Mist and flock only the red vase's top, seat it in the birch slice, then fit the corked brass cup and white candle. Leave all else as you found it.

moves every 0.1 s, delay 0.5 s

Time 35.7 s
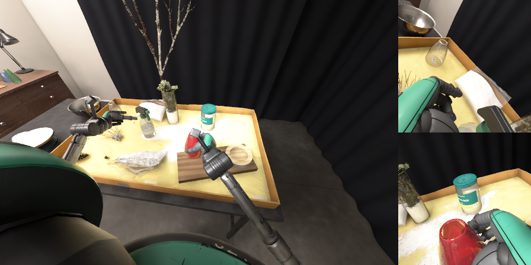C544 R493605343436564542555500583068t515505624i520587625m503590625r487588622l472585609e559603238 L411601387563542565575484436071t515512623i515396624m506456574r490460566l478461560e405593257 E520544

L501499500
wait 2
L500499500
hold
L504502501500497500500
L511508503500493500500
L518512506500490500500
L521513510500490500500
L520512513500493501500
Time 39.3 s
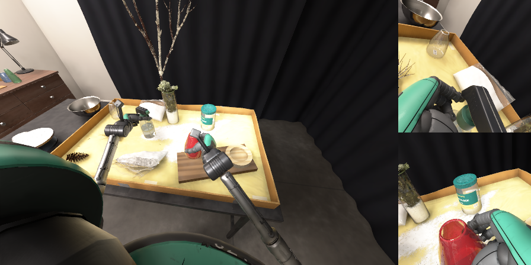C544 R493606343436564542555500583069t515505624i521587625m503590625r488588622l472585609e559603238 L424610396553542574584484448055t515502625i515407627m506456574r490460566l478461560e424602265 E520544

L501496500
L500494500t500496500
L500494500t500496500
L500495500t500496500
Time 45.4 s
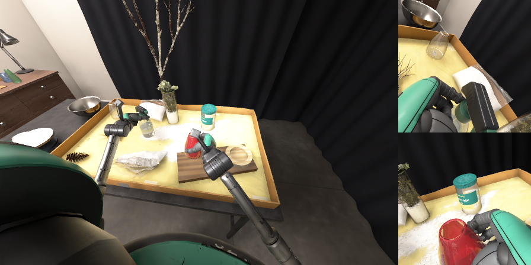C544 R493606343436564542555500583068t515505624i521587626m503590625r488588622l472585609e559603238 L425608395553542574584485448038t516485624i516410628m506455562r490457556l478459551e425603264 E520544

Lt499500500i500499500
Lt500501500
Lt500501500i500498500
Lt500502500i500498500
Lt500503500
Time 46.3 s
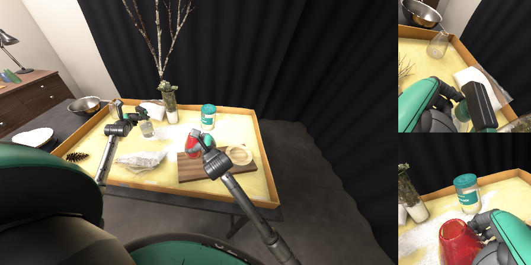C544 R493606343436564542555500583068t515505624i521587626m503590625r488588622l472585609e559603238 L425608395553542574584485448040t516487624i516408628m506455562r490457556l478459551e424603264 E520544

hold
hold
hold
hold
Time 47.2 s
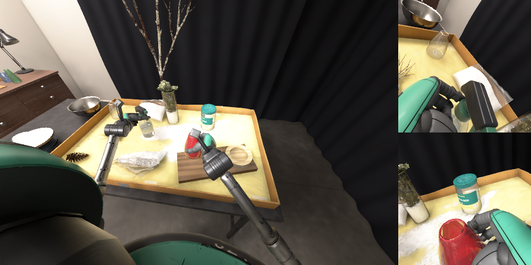C544 R493606343436564542555500583068t515505624i521587626m503590625r488588622l472585609e559603238 L425608395553542574584485448044t516490624i516407627m506455562r490457556l478459551e425603264 E520544

hold
Li500496499
Li500495498
Li501495498
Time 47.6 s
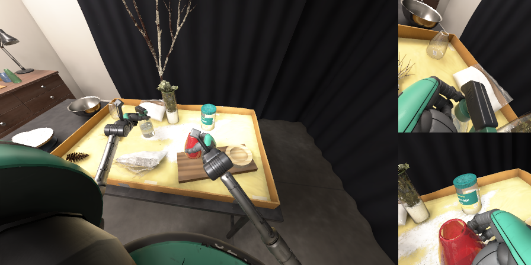C544 R493606343436564542555500583068t515505624i521587626m503590625r488588622l472585609e559603238 L425608395553542574584485448044t516490624i515407627m506455562r490457556l478459551e425603264 E520544

Li501495498
hold
hold
Li500496498
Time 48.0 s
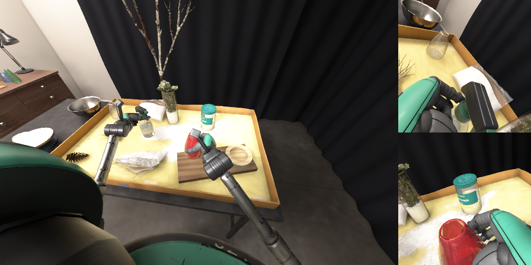C544 R493606343436564542555500583068t515505624i521587626m503590625r488588622l472585609e559603238 L425608395553542574584485448043t516490624i515408627m506455562r490457556l478459551e424603264 E520544

Li500496498
Li500496498
Li500496498
Li500495498
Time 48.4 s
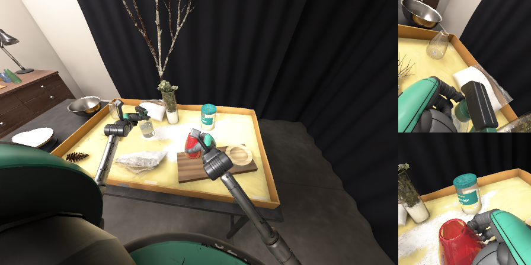C544 R493606343436564542555500583068t515505624i521587626m503590625r488588622l472585609e559603238 L425608395553542574584485448044t516490624i516407627m506455562r490457556l478459551e425603264 E520544

hold
Rt501523498m501492500 Li500496498
Li500496498
Li500496498
Li500496498
Li500496498
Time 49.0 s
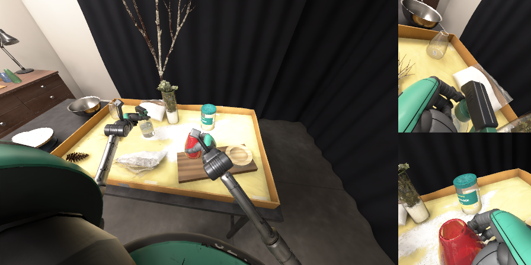C544 R493606343436564542555500583068t515505624i521587626m503590625r488588622l472585609e559603238 L425608395553542574584485448044t516490624i516406627m506455562r490457556l478459551e425603264 E520544

Li500497498
Li500497498
Li500497498
Li500497498
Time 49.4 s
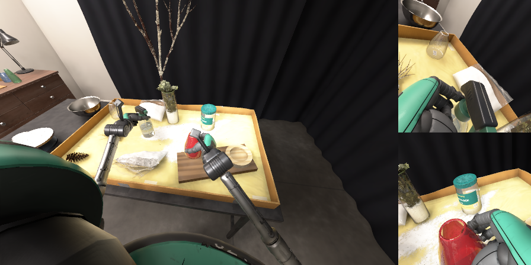C544 R493606343436564542555500583068t515505624i521587626m504591626r488588622l472585609e559603238 L425608395553542574584485448045t516490624i515406627m506455562r490457556l478459551e425603264 E520544

Li500497498
Li500497498
Li500497498
Li500497498
Li500497498
Li500497498
Li500496498
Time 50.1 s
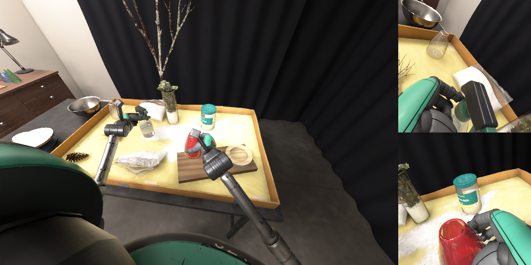C544 R493606343436564542555500583068t515505624i521587626m504591626r488588622l472585609e559603238 L425608395553542574584485448044t516490624i515407627m506455562r490457556l478459551e425603264 E520544

Li500496498
Li500496498
L501501500501501499500i500496498
L500505501501502498500i500496498
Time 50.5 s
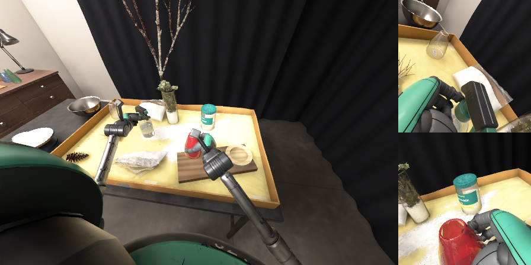C544 R493606343436564542555500583068t515505624i521587626m504591626r488588622l472585609e559603238 L425608395553542574584485448044t516490624i515407627m506455562r490457556l478459551e425603264 E520544

L499507501502503497500i500496498
L498506502504503497500i500496498
L498504502505504496500i500496498
L498503502505504496500i500496498
L498502501504503497500i500496498
L499500501i500496498
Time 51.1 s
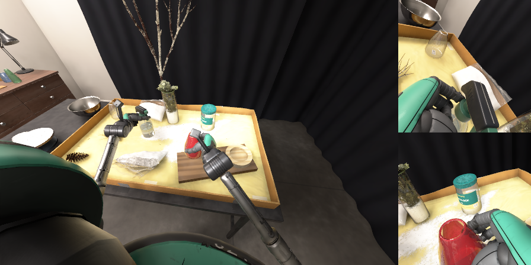C544 R493606343436564542555500583068t515505624i521587626m504591626r488588622l472585609e559603238 L425609396554541574583484447044t516490624i515407627m506455562r490457556l478459551e424603264 E520544

Lt500502500i500496499m500500502r500501501l500501501
L500499500i500498500
Lt500502500m500501502r500501502l500500501
Lt500508500i500496499m500501505r500501504l500500503
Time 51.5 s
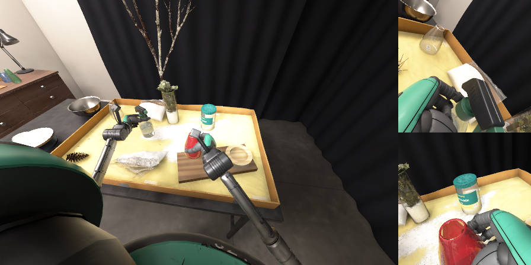C544 R493606343436564542555500583068t515505624i521587626m504591626r488588622l472585609e559603238 L424611396560534573580483442044t516490624i516407627m506455562r490457556l478459551e420601263 E520544

Lt500511500i500496499m500500506l501501503
Lt499509500m500500506r500503504
L500499500i499499499m500500505r500502504l501502503
Li500501499
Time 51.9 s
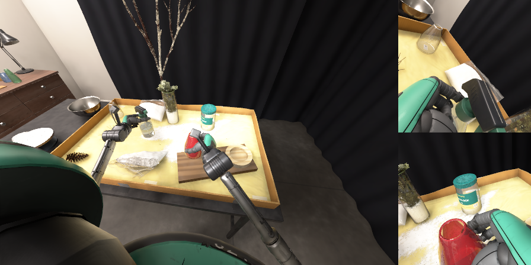C544 R493606343436564542555500583068t515505624i521587626m504591626r488588622l472585609e559603238 L424611397561531573579483441045t516491624i516407627m506455564r490458557l478459552e418601263 E520544

Lm500500502r500500502l501501502
Rt502523498m499492499 Lr500500502l500500502
Lm500500501r500499501
L499500500t501497500i500503500r500499502l500499502
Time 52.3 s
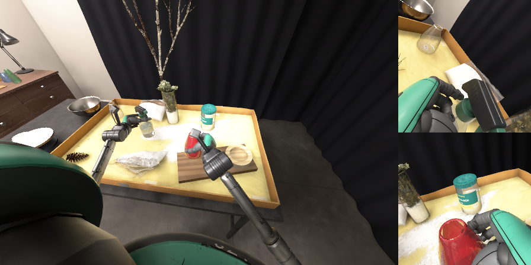C544 R493606343436564542555500583068t515505624i521587626m504591626r488588622l472585609e559603238 L424611397561532573579483441058t515502624i515402626m506456571r490460562l478460555e418601263 E520544

Lt500495500i499506500r500499501
L498499500t500495500
Lt500498500i500501500
L498499500500501500500t500495500i500505500m500500499r500500499l500500499
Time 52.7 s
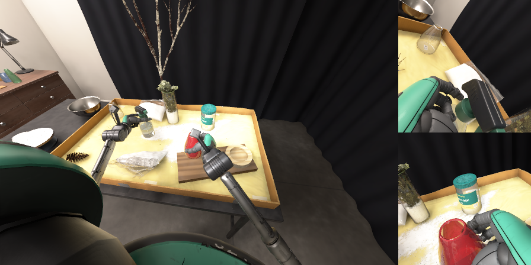C544 R493606343436564542555500583068t515505624i521587626m504590626r488588622l472585609e559603238 L424611397561532573579483441058t515503624i515404625m506456573r490461565l479462558e418601263 E520544

Rt499523498 Lt500498500i500502500m500500501r499500500l501500500
L498499500t500496500i500504500m500501500r500500499
L499499500501500500500t500499500i500499500m500500501r500500501
L499499500t500498500i500503500
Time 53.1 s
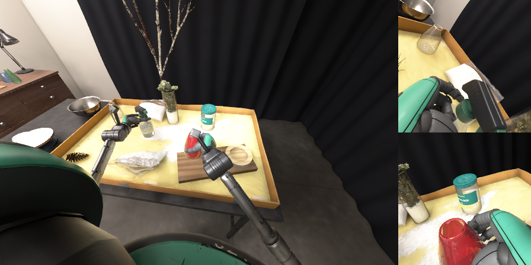C544 R493606343436564542555500583068t516505624i521587626m503590625r488588622l472585609e559603238 L423611397561532573579483441051t515498624i515409625m506456574r490460566l479461560e418600263 E520544

L499498499t501500500i500505500
L499496499t501500500
L499494500t500501500i500505500
L500494500t500498500i501502500r500500499
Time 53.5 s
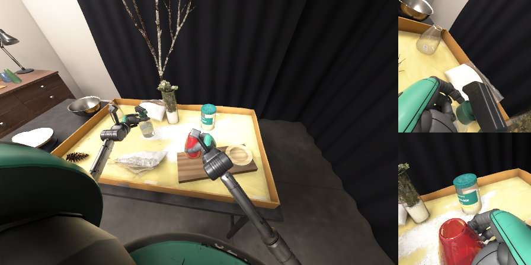C544 R493606343436564542555500583068t516505624i521587626m503590625r488588622l472585609e559603238 L423610397562531572578483440046t515495624i515412625m506457574r490460566l479461560e417600263 E520544

L501495500t500493500i501506500m500500498r500500498l500500499
Lt500489500i501510500m500500497r500500497l500500497
Lt500489500m500500497r500500497
Lt501489500i501512499m500500497r500500497l501500497
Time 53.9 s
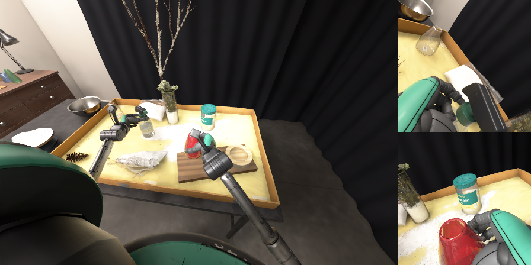C544 R493606343436564542555500583068t516505624i521587626m503590625r488588622l472585609e559603238 L422610397562531572579484440044t515495624i515416625m506456575r490460567l479461560e416600263 E520544

Lt501489500m500500497r500500497
Lm500500497r500500497l500500498
Rt499523498m501492499r500497500 Li501511499m500500497r500500497l500500498
hold
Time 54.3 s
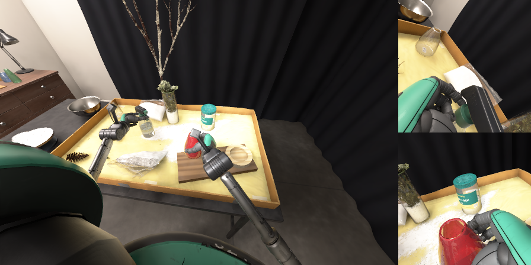C544 R493606343436564542555500583068t516505624i521587626m503590625r488588622l472585609e559603238 L423608397562531572579484440041t515493624i515418625m506456573r490460565l479461558e417600263 E520544

Lm500500497r500499497l500499498
R506499497499499502500e509499500 L500494499
R517499492496499504500e525497499 L500486499m500500497l500499498
R532500487493498508500e536496491 L500478500
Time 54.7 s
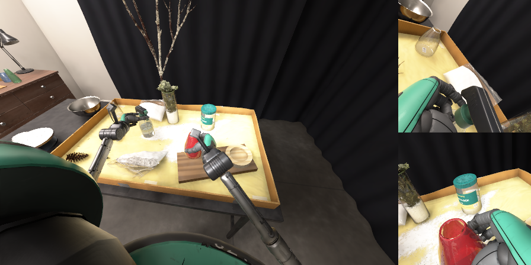C544 R493606343436564542555500583068t516505624i521587626m503590625r488588622l472585609e559603238 L423608397562531572579484440041t514493625i515419625m506456569r490460561l479461555e417600263 E520544

R545500481491498512500e539497479 L502474500t503488499m500499498r499499499l500499499
R553500477489497514500 L507473498500502500500
R555500475488496515500 L513475497500503500500
R556500476488496515500 L525478495499505501500t502489500r500499499l500499499
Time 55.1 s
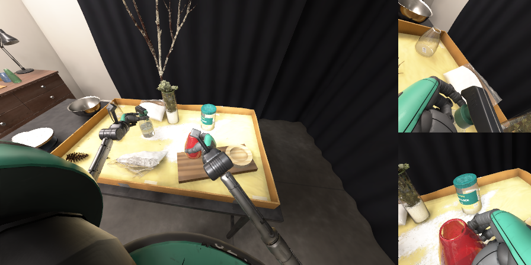C544 R495606343435564541555502584068t515506624i521587626m504591625r487588622l472585609e564603237 L423607397562531572578484440041t514493625i514419625m506456565r490459558l479460553e417600263 E520544

R556501476488496515500 L540481494498508501500e500499504
R556501476488497515500 L552483493498510501500e501499506
R556501475487497516500 L556483492498511501500
R557501475487496516500 L556483491498512501500
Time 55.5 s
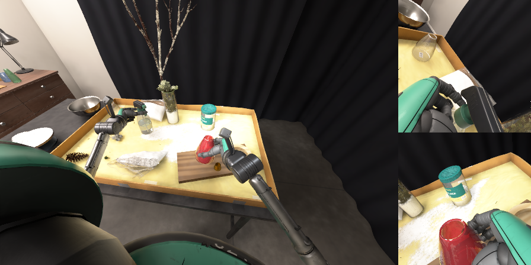C544 R509606336426558533551518584068t515506624i521587626m504591625r487588622l472585609e575602231 L423599397562531572578484440041t515492624i514418625m506455563r490459557l478459551e415599264 E520544

R557501475488496515500 L556483491498512501500
R556499475488497515500 L556484491498511501500
R555496475486499514500 L556485490498511501500
R552487476484502510500 L556485488498511501500e510499516
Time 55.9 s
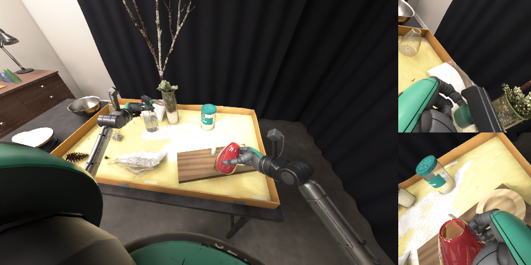C544 R530606326414546520541542581068t515506624i521587626m504591625r487588622l472585609e593595219 L438592394568533565572483433041t515492624i514418625m506455563r490458556l478458551e416599266 E520544

R547475476481506505500 L556486487499510501500e511500515
R538462478478510499500 L556487485500509501500e515501513
R529451481476513494500 L555489484500508501500e519503511
R521446485476515490500 L555489482501507500500e522503509
